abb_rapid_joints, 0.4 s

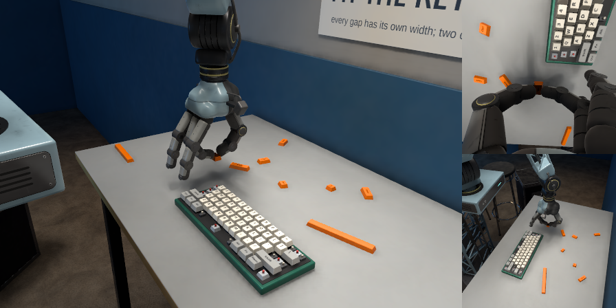R joints 30 31 32 133 -40 25 -138, 527 -13 70, 1 1 -100, -99 11 -1, 8, tips 0 -17 158, 30 95 176, 0 13 160, -30 95 176. Torso joints 561. Camera 46 -631 437, 59 69 -42, 76 -65 1
MoveAbsJ [30.0,31.3,32.3,132.8,-39.9,24.7,-138.4], vmax, fine, tool0;
g_MoveTo 7.5;
Set_thumb [0.0,-17.5,158.1];
Set_index [30.3,95.1,176.3];
Set_middle [0.0,13.4,160.4];
Set_ring [-30.3,94.8,176.2];
Set_torso [561.1];

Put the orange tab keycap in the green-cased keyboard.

MoveAbsJ [33.5,29.1,28.6,139.9,-43.8,19.1,-139.1], vmax, fine, tool0;
g_MoveTo 0.0;
Set_thumb [0.0,-12.7,156.1];
Set_index [30.3,95.3,176.3];
Set_middle [0.0,6.8,156.4];
Set_ring [-30.3,94.7,176.1];
